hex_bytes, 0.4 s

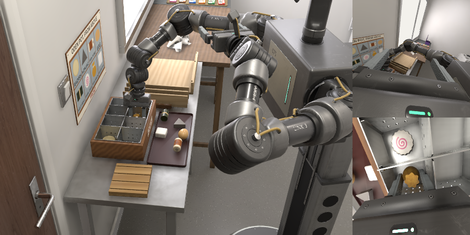R -157 1014 1382, -2 98 -21, -99 0 11, 43. L 139 472 1109, -25 7 97, 97 2 25, 110. Base. Camera 1068, 1 58 81, 100 -1 0

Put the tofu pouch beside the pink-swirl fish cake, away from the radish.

7FE80680A80080080084A800800800800800800000800800800
